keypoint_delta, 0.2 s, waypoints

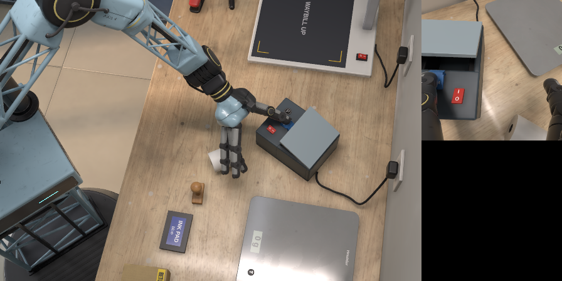R 11 1463 653, 55 69 -47, -66 1 -75, 152, tips 0 -93 176, 30 125 157, 0 90 178, -30 125 157. Camera 1582, -8 91 41, 100 9 0

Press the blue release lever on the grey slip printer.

R509493495497504496496496497t500502500i500500500m500500500r500500500
